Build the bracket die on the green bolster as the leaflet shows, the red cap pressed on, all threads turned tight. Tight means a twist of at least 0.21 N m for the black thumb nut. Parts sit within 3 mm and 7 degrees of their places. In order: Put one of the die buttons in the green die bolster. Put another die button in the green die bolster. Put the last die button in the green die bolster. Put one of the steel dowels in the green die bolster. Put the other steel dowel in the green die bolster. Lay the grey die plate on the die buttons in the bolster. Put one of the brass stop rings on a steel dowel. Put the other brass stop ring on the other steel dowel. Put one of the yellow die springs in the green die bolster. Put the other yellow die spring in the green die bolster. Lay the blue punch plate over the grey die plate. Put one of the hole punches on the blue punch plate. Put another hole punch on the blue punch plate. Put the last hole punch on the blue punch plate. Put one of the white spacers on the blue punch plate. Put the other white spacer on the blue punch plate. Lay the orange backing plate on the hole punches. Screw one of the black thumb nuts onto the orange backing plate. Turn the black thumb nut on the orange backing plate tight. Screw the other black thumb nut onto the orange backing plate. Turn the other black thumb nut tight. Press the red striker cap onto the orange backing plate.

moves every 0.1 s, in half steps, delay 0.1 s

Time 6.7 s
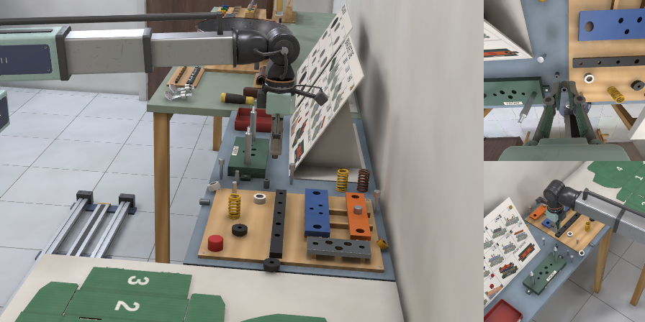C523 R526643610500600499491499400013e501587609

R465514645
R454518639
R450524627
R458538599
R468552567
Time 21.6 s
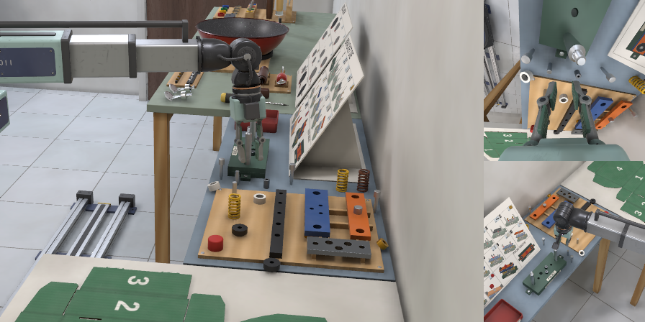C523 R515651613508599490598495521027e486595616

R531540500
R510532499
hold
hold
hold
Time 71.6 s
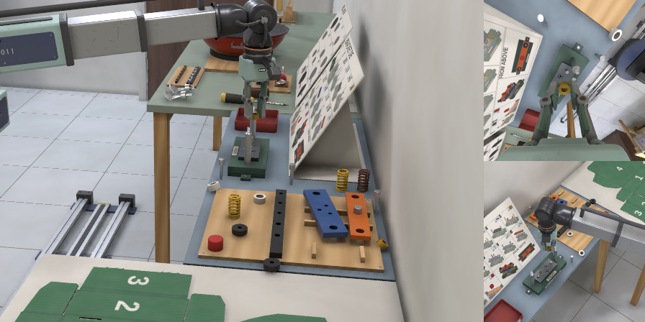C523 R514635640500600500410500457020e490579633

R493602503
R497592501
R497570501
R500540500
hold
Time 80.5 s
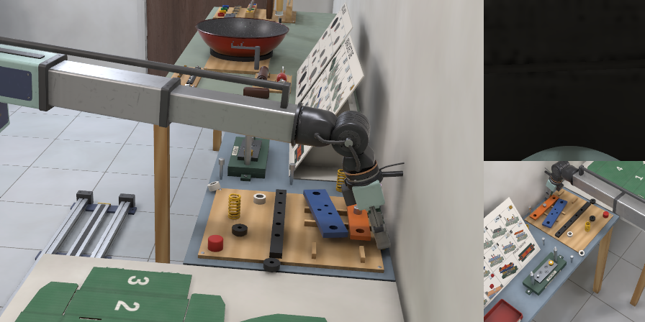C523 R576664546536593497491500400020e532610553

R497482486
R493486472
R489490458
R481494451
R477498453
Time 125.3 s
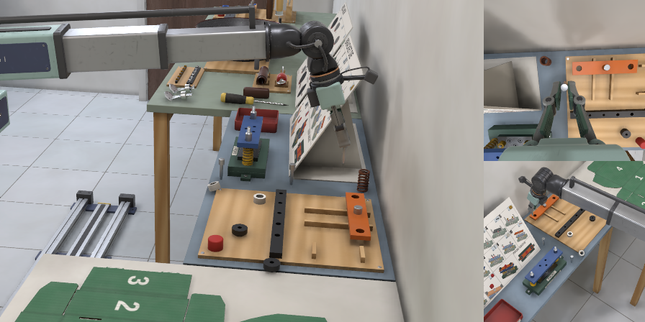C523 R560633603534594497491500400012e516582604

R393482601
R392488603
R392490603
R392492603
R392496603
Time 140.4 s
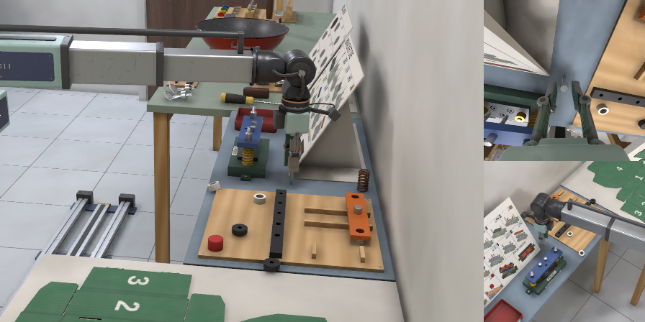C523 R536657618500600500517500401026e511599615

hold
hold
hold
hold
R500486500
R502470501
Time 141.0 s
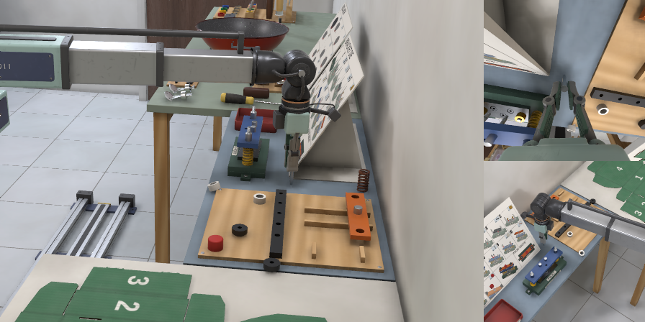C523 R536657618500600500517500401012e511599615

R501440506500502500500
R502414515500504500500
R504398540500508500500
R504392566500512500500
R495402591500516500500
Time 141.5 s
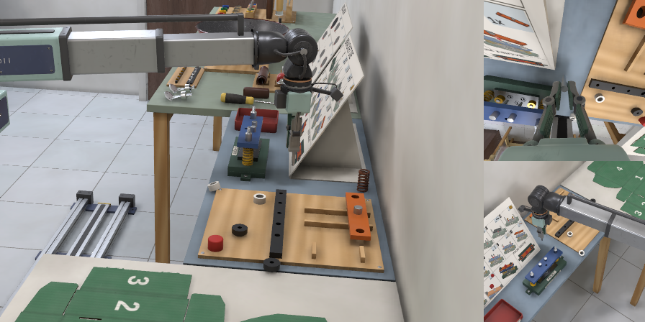C523 R537643621500600500514500401012e512589617

R483414607500520500500
R460434614500522500500
R437452614500522500500
R410470600500520500500
R392488584502518501500
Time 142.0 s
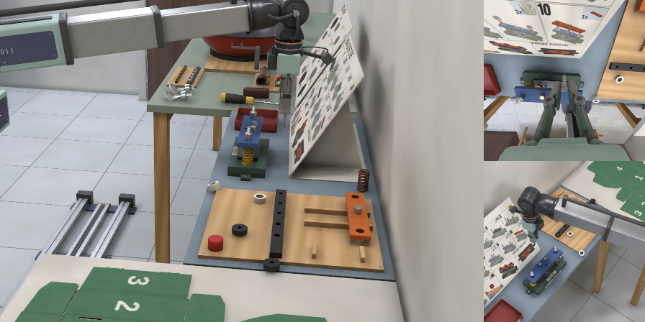C523 R531629642500600500501500400012e508575634

R386506559502516501500
R394522535502514501500
R423532518
R454534507
R481526505
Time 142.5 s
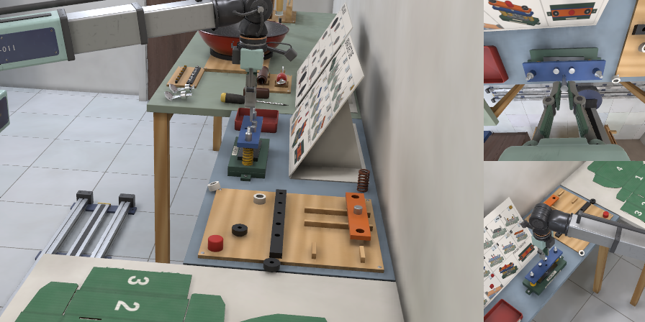C523 R511631651500600500491500400012e488576644

hold
hold
R500502500
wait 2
R498506499
R498512499
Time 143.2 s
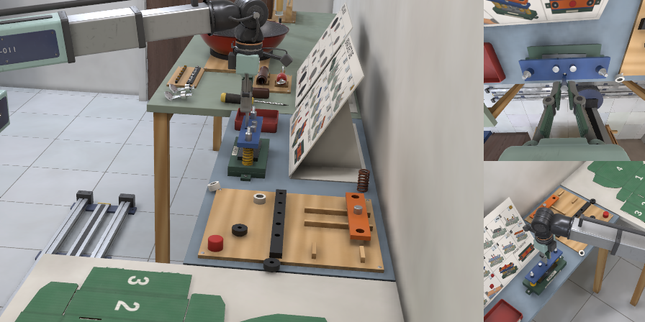C523 R509634652500600500491500400012e486579644

R498520499
R498526499
R498530499
R498532499
R500534500
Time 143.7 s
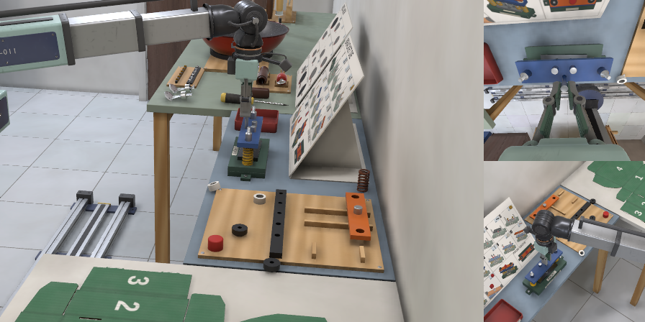C523 R509637651500600500491500400012e485582644

R500536500
R500534500
R500530500
hold
hold
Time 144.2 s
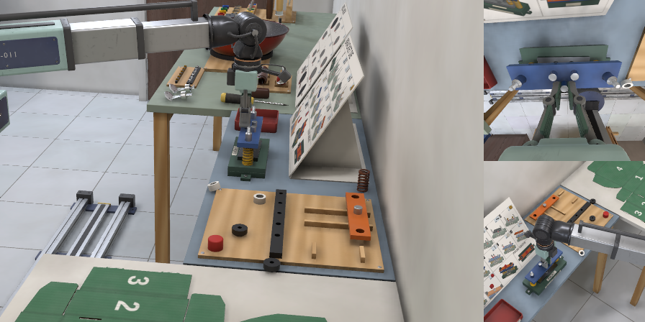C523 R509644651500600500491500400012e485588644

hold
hold
R500502500500500500510
R500502500500500500508
hold
hold
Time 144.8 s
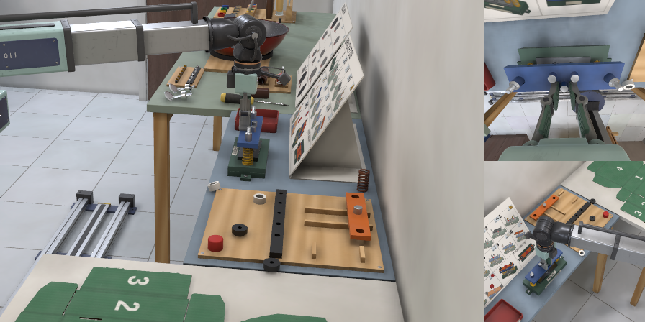C523 R509645651500600500491500400021e485589644

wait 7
R500488500
R500472500
R501444498
R502424489500500500519
R505420461
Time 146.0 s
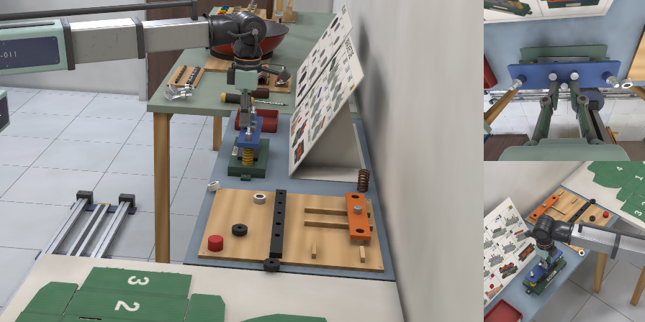C523 R509642651500600500491500400020e485586644

R509426428
R513446395
R516466376
R517486365
R518502361
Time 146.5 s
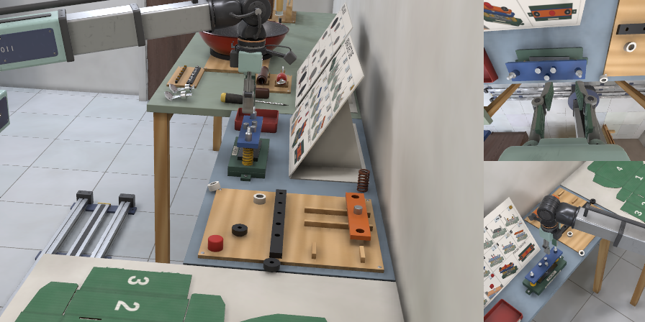C523 R511629638500600500491500400040e487575632

R519516359
R518528361
R517544365
R518560372
R515578385
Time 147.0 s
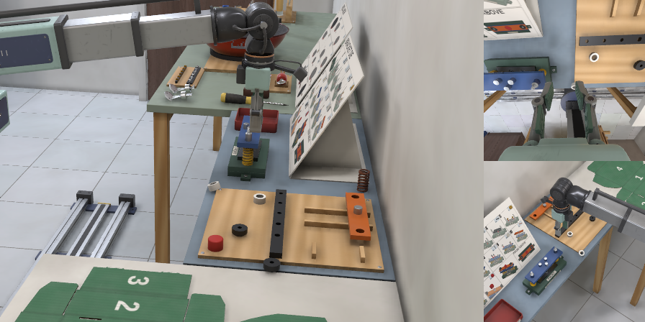C523 R515632611500600501491501400040e490578608

R513594400
R509604424
R506606448
R504588470
R501566484
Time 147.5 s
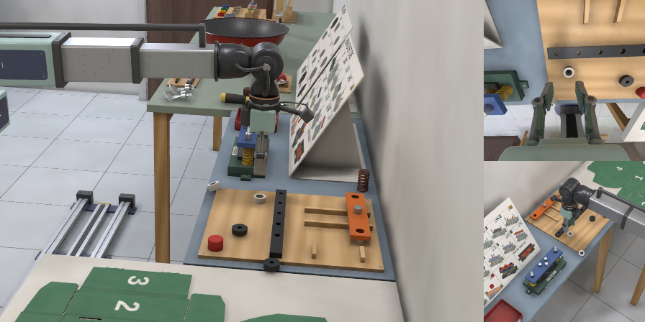C523 R517649592500600501491501400040e493593592

R500538493
hold
hold
hold
hold
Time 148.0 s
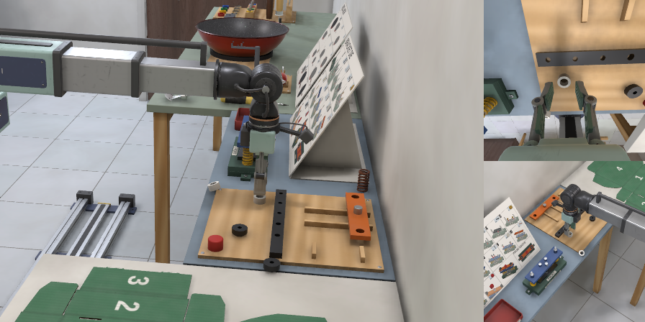C523 R518658590500600500491500400040e493600591

R502506501
R500514500
R500526500
R500534500
R500534500
R500526500
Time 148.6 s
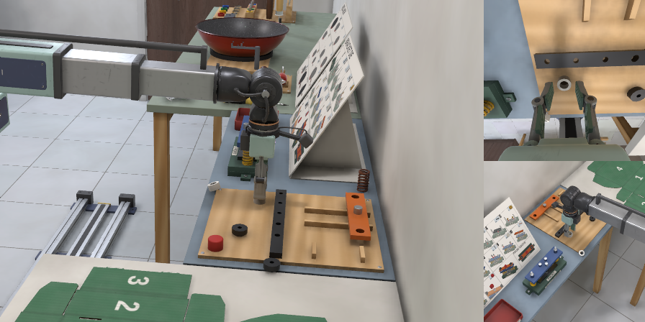C523 R518661590500600500491500400039e493603591

R500516500
R500510500
hold
hold
R500502500500500500475
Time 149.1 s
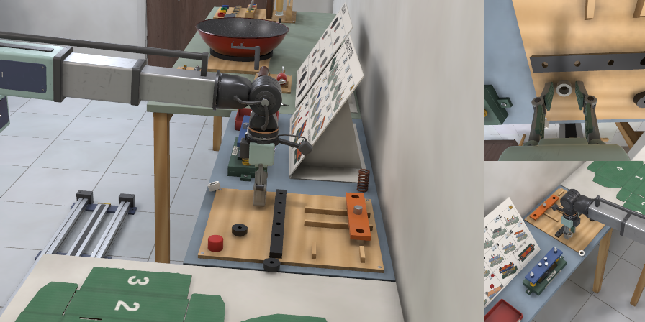C523 R518665590500600500491500400040e493606591

hold
hold
hold
hold
hold
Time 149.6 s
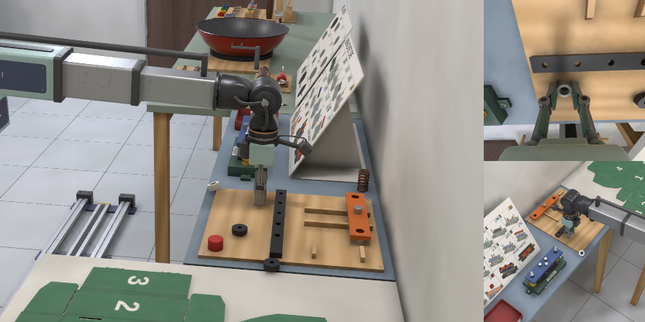C523 R518665590500600500491500400024e493606591

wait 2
R500488500
R501474503
R510450514
R523432531
R537420554
R543416576
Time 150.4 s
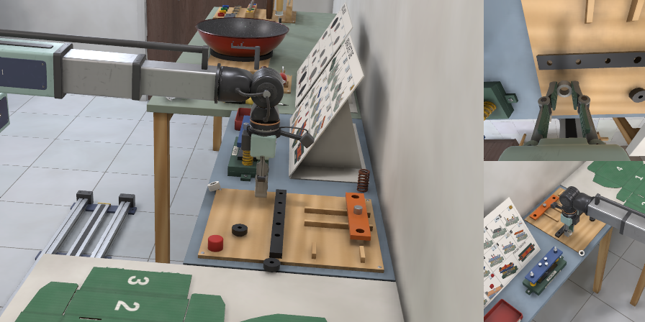C523 R519659592500600500491500400024e494601592

R538418594
R527422606
R508426613
R488432615
R464440612
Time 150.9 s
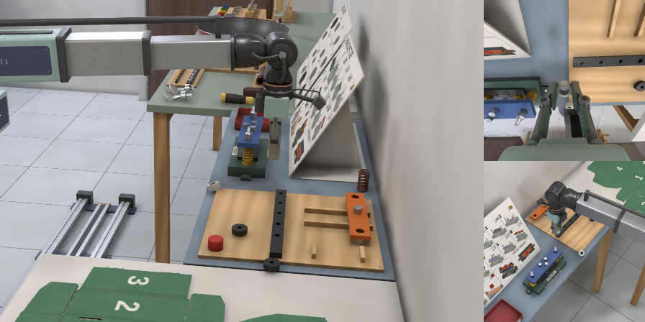C523 R525643609500600500491500400024e500587607

R444448606
R433460590
R433474571
R448496546
R468510525
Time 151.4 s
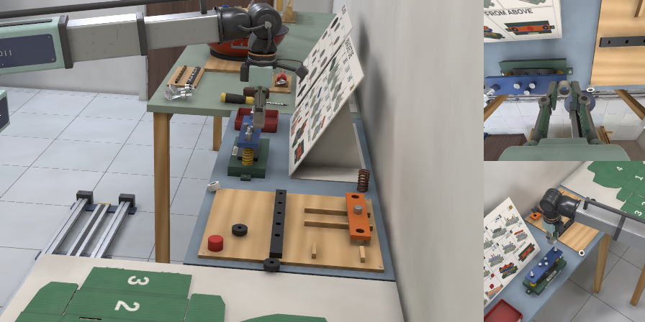C523 R515633629500600500491500400024e491579624

R485514509
hold
R499504502
hold
hold
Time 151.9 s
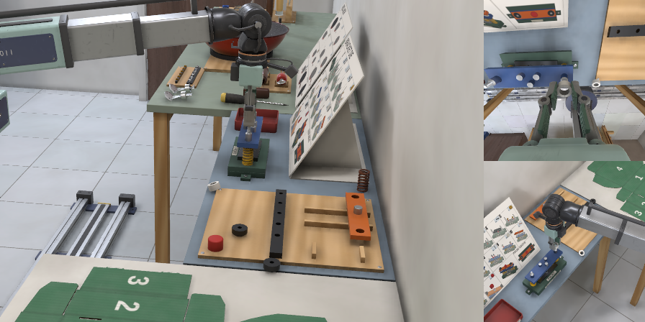C523 R511635632500600500491500400024e487580627

R500508500
R500516500
R500526500
R500532500
R500536500
R500536500
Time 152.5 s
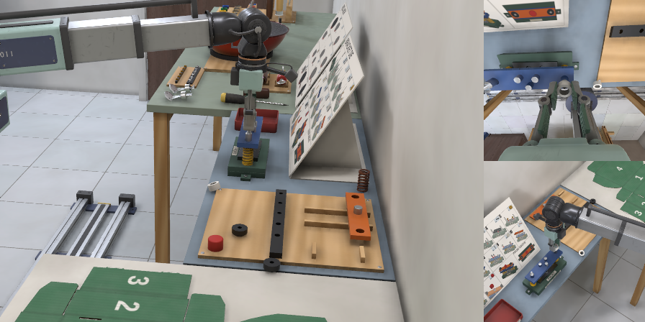C523 R511638632500600500491500400024e487583627

R500534500
R500532500
hold
R500512500
hold
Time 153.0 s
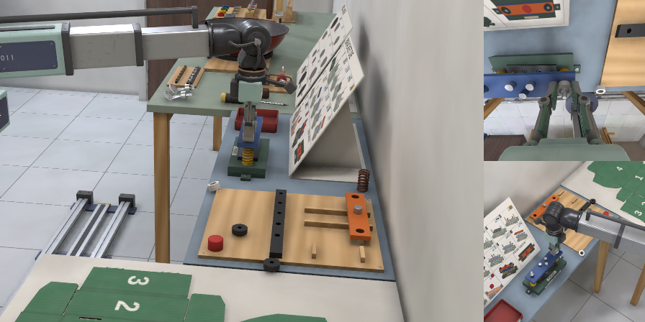C523 R511645632500600500491500400024e487589627

hold
R500502500500500500510
hold
hold
hold
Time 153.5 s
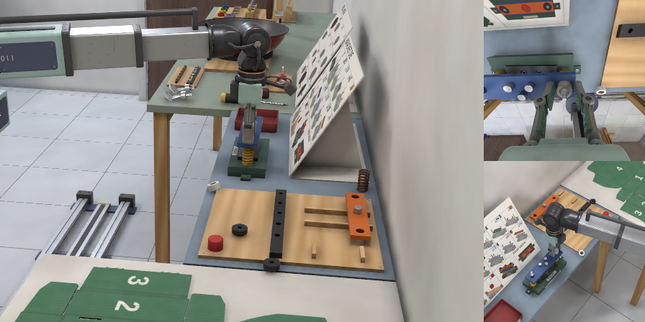C523 R511645632500600500491500400034e487589627

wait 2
R500488500
R500474500
R497450501
R490434501500500500506
R464436501
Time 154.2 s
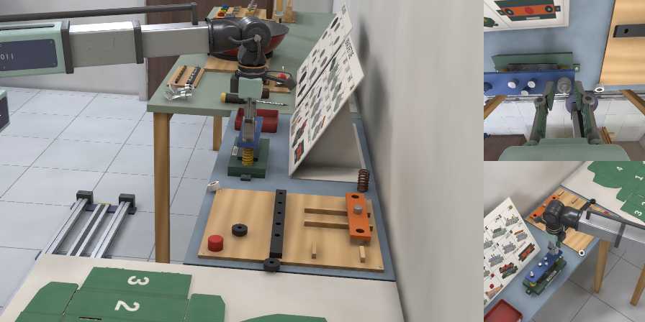C523 R511641632500600500491500400034e487586627

R434448500498502499500
R405470486496506495500
R393490467495512490500
R405510444493520481500
R426526429490526475500
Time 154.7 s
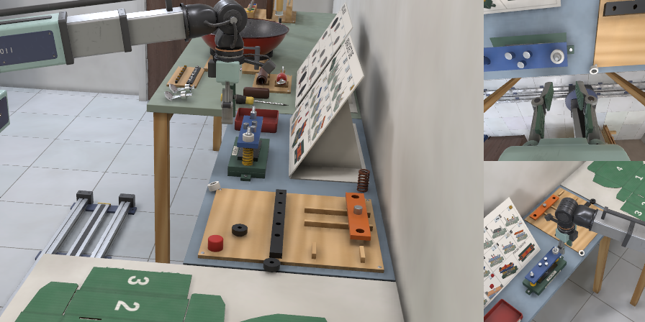C523 R497633629503600498487499401040e473579626

R454540422487530471500
R476548421488530469500
R494556426489530468500
R504566429490530466500
R510578442492528467500
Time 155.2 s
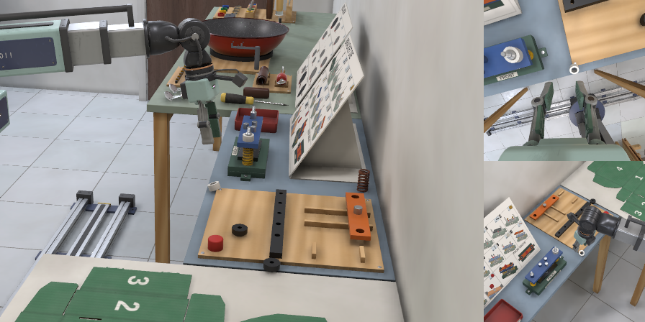C523 R490641614522597489468497405040e454586617

R509584454495526471500
R507574469496518479500
R503556483497512486500
R501534494
R500518500499502497500
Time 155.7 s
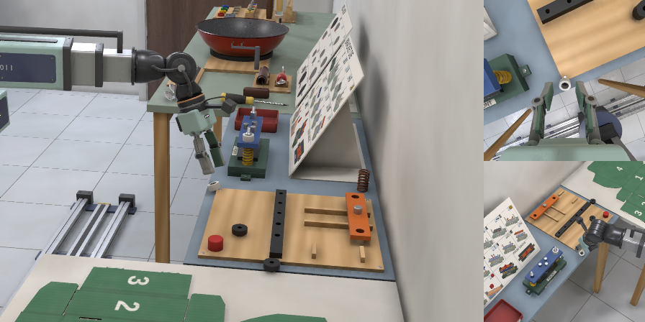C523 R491655607535592482454500411040e447601614

hold
R500502500
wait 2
R500508500
R500516500
R500534500
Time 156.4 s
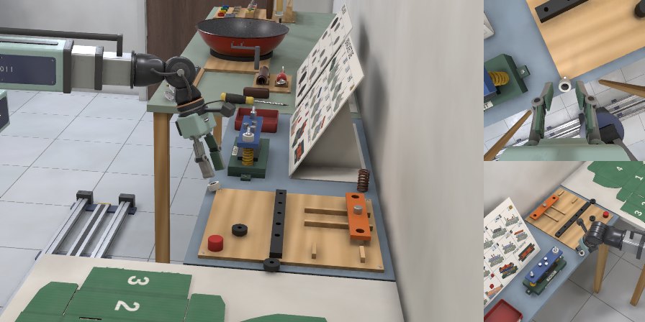C523 R491657607536592481454500411040e446603614

R500544500
R500544500
R498536499
R500524500
hold
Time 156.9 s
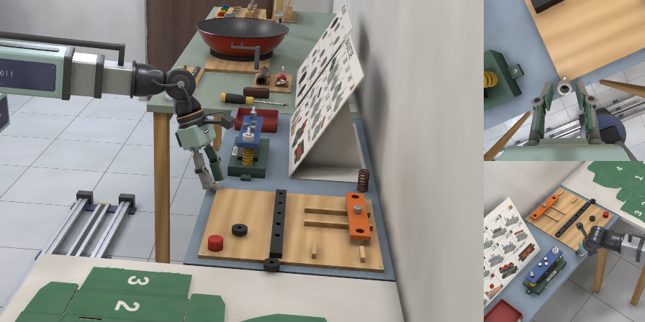C523 R491664607536592481454500411040e446609614

R500506500
hold
R500502500500500500475
hold
hold
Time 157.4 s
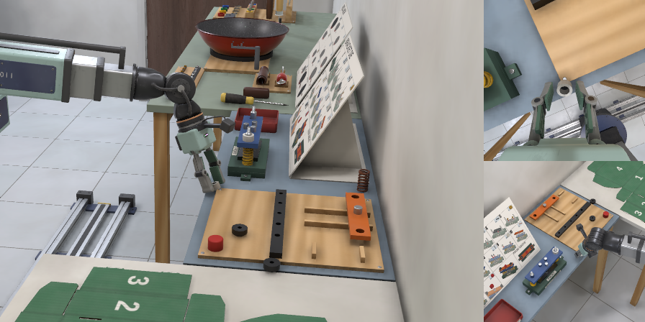C523 R491666607536592481454500411040e446610614

hold
hold
hold
R500488500
R500472500
R501442506501496503500
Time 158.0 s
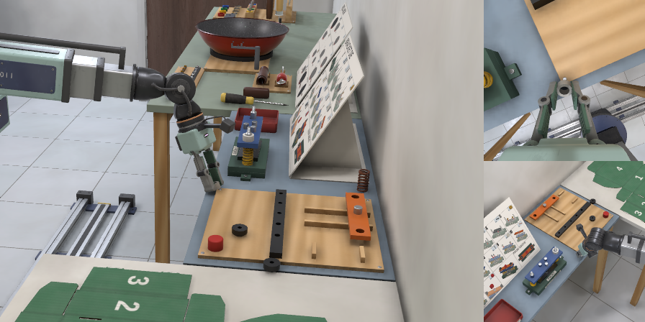C523 R491666607536592481454500411024e446610614

R503416514500494507500
R512396531502490513500
R520388552502488515500
R529392572503484518500
R534402589504482521500
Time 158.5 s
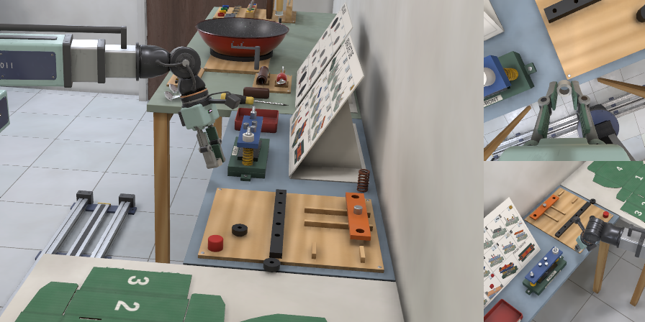C523 R492650611532593483458498409024e450597616

R540416607505480522500
R544430616507478523500
R547444623509478524500
R547456625509478524500
R550466629509478524500
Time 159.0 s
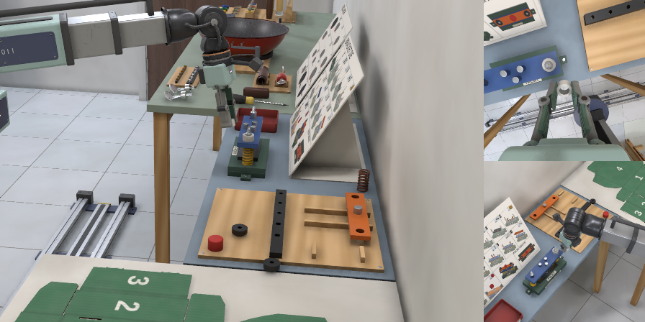C523 R500634631519598490471496405024e465581630

R550476632508478521500
R552486633509480520500
R550496632508482517500
R547510623508484514500
R540522607506488513500
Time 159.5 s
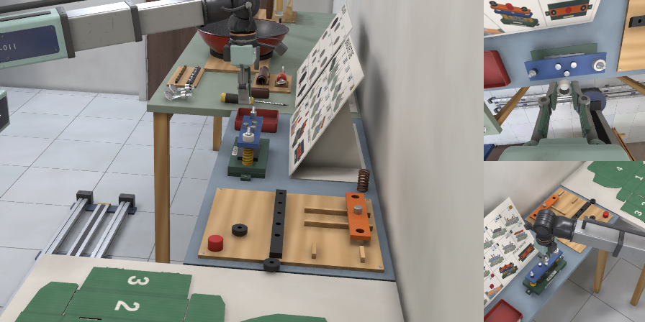C523 R510629656506600497485498401024e483575650

R528530573
R515532540504496505500
R507524516
R501514506
hold
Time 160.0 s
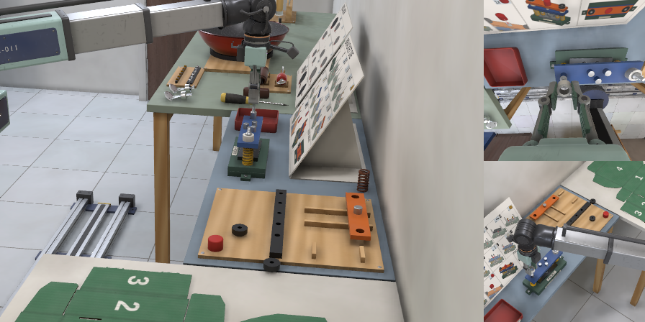C523 R515634670500600500490500400024e492579661

hold
hold
R500508500
R500516500
R500526500
R500532500
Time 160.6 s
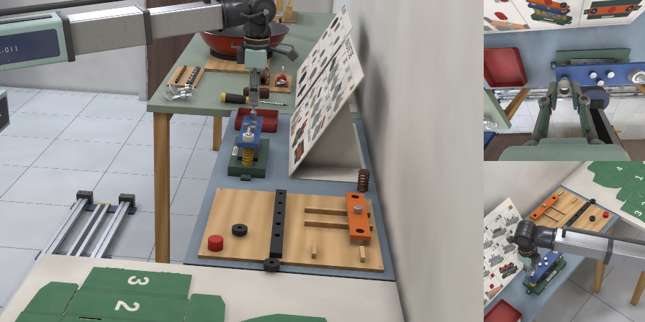C523 R515636671500600500491500400024e492581661

R500536500
R500536500
R500534500
R500532500
R500522500
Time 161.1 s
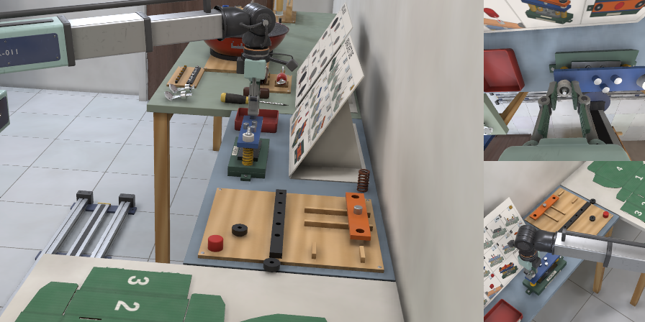C523 R515642671500600500491500400024e492587661

hold
R500504500
hold
hold
R500502500500500500510
hold
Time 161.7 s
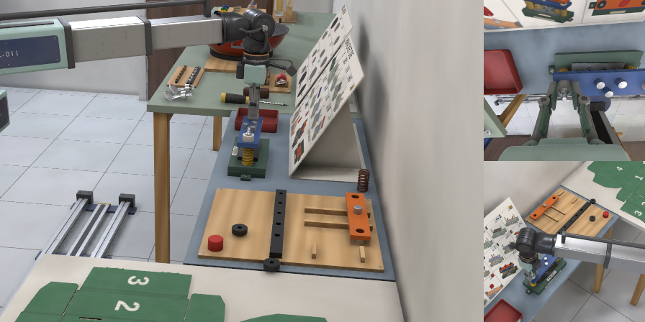C523 R515645671500600500491500400024e492589661

hold
hold
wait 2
R500486500
R500468500
R503446495500498500500
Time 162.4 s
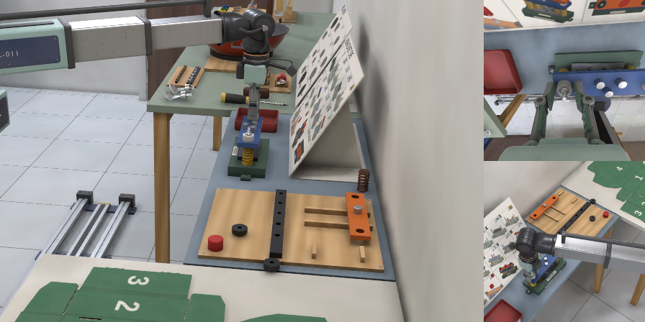C523 R515644671500600500491500400034e492589661

R509434482500494500519
R526442450500484500500
R543456416500474500500
R561472382500462500500
R571482363500452500500
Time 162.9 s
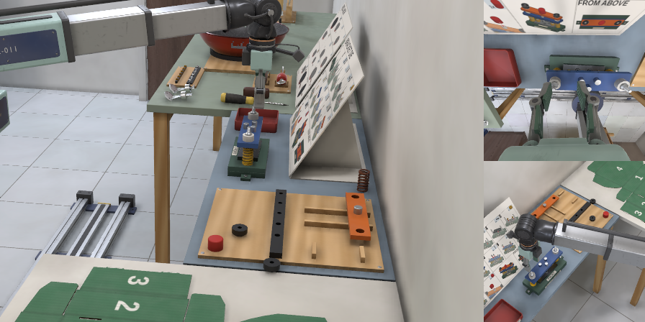C523 R519634663500600500499500400053e494580656

R577490352498442499500
R579494349498436499500
R579500349498430499500
R579502349500426500500
R580506347500422500500
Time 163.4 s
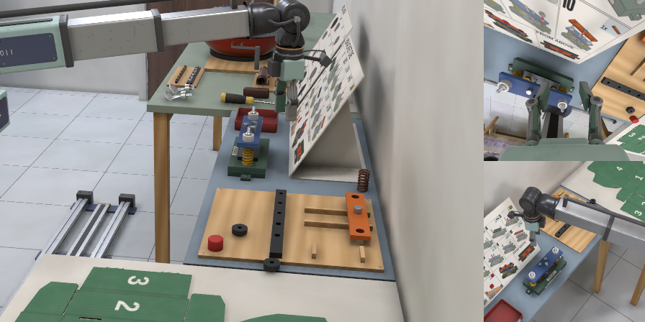C523 R534632634500600500539500408053e508578632

R578510346498420499500
R578514346498420499500
R577520348498422499500
R579524349498424499500
R578530351498426499500
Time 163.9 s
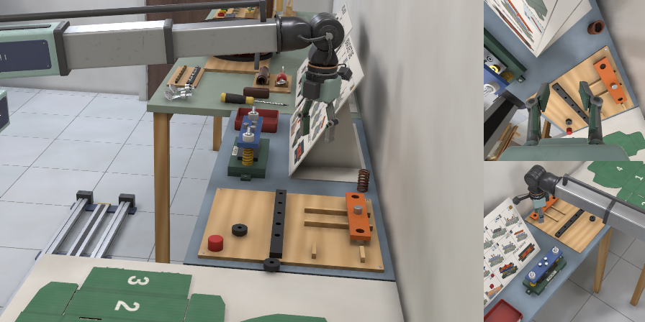C523 R550634604500600500580500440053e523579606

R577538352498430499500
R574548358500436500500
R567562372500446500500
R554574393500456500500
R536572426498470499500
